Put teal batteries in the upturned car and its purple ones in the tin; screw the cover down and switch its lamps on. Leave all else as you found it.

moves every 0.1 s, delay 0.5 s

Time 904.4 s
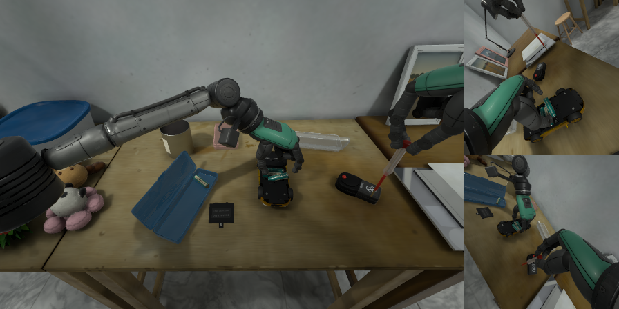C542 R563547308501600501455499590003t515538625i524556626m506556625r490543556l478542551e624534228 L526586332513599499401513509034t515487624i515419626m506456572r490459562l479460557e426546293 E505525

L495500500499499496500
L495500499500499496500
L496502500500500496500
L496505500500500497500
L498509500
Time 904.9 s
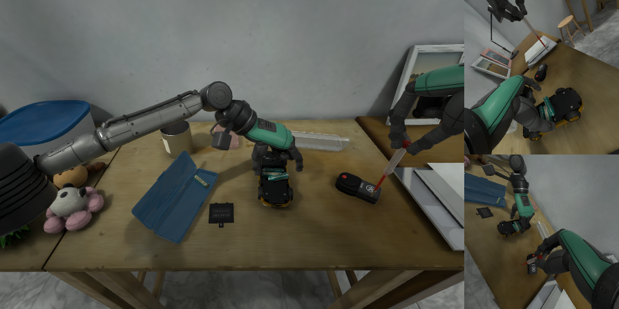C542 R563547308501600501455499590003t515538625i524556626m506556625r490543556l478542551e624534228 L525586332518598499402518508054t515501624i515406625m506456574r490459565l479461559e423548291 E505525

Rt500511496m500496498 L499510500
L500509500
L500505499
hold
hold
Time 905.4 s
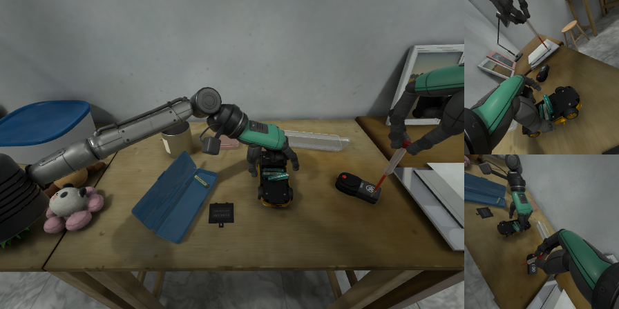C542 R563547308501600501455499590003t515538625i524556626m506556625r490543556l478542551e624534228 L523587332525597499403525507055t515501624i515405625m506456574r490460566l479461559e419551290 E505525

hold
L499499500t500495500i500506500
L497499500t500489500i500512500
L496498500t500488500i500512500
L496499500t500489500i500511500
